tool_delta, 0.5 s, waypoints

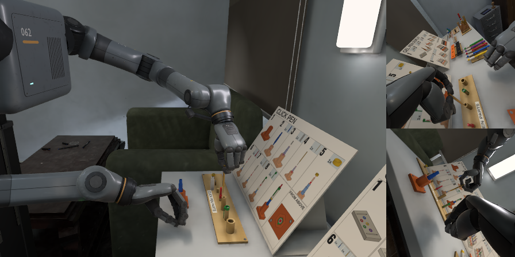R -31 414 557, 56 82 -14, 75 -42 52, 0, tips 16 41 123, 24 52 124, 6 50 124, -13 51 121. L 102 333 669, 1 100 -1, -42 1 91, 0, tips 17 -36 107, 24 -53 109, 6 -44 66, -13 -41 59. Base. Camera 466, 1 30 95, 100 -3 0

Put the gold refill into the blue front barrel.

R500500500t500503500i500498499m500500499r499501500 L573560462507501508500t502495499i500504498m500499499r500499499 B500500500
